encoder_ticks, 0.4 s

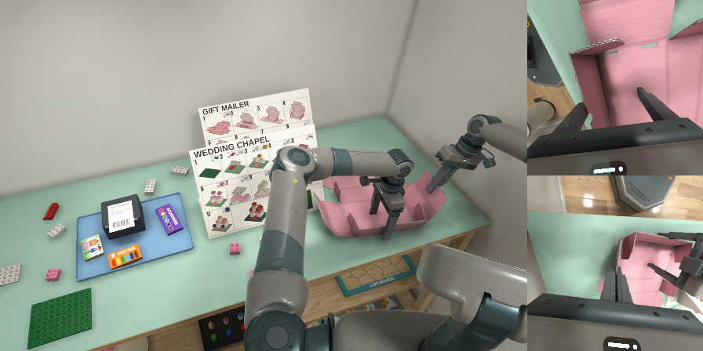R joints 101 30 -113 63 126 -76 8, 735 -212 101, -9 31 -95, -28 90 32, 2. L joints 94 5 -106 76 101 -76 -6, 635 -52 18, -5 -1 -100, 96 27 -5, 103. Torso joints 602. Base. Camera -167 222 987, 71 10 -70, 13 -99 -1
3202,2387,758,2761,3483,1186,2138,2,3115,2106,840,2909,3196,1183,1977,103,602,0,0,2048

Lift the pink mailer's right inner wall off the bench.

3202,2386,758,2759,3483,1185,2137,42,3100,2104,843,2885,3210,1178,1950,104,602,0,0,2048
